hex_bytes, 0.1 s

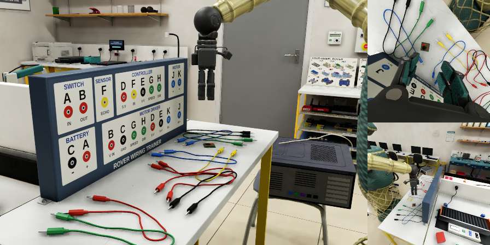R 75 193 1121, 0 100 -1, -2 -1 -100, 54. Camera 1233, 0 25 97, 100 -1 0

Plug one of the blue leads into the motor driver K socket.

81175B8F680C7FC642A9B
